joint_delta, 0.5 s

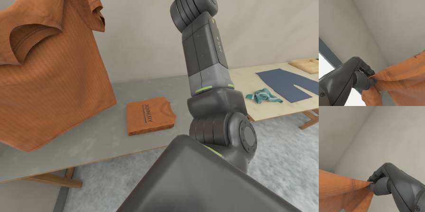R joints 129 38 -80 62 -106 74 -156, 595 -298 740, 50 0 -87, 87 0 50, 0, tips 15 40 125, 22 52 126, 3 47 125, -13 46 122, -28 49 109. L joints 100 30 -42 79 52 -89 35, 596 192 645, 41 -18 -89, -91 0 -42, 0, tips 15 -38 125, 21 -52 126, 4 -51 126, -12 -47 122, -27 -49 109. Torso joints 388. Base. Head -50 48. Camera 42 -61 679, 43 -51 -74, -77 -64 0

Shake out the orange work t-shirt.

R500499500500500500501501t504531485i497480491m502492496r500501500l500501500 L500501500500500500499500t504468485i498520491m501509495l499500500 B480392611
